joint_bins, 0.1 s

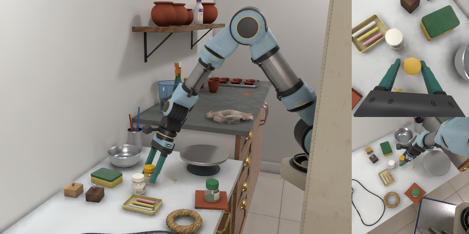R joints 29 30 -11 119 62 25 82, 618 -406 28, 43 3 -90, 6 -100 0, 55. Torso joints 537. Camera 972 568 549, -40 -87 -29, -91 42 1

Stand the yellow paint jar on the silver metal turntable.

128 128 128 128 128 128 128 158 128
